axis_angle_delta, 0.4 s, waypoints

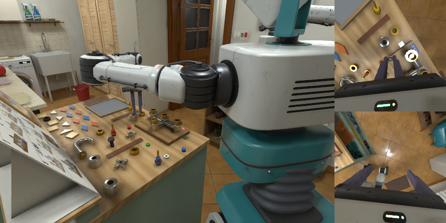R 384 -216 260, 0 0 -100, 0 -100 0, 128. L 519 385 80, 6 1 -100, 9 -100 -1, 19. Base. Camera -369 389 481, 89 -16 -42, -18 -98 -2

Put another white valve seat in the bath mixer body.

right position: 0.0 0.0 0.0
left position: 0.4 -7.4 2.5; rotation: -0.03 -0.40 0.92 5.1; gripper: 1.1
base: 0.0 0.0 0.0
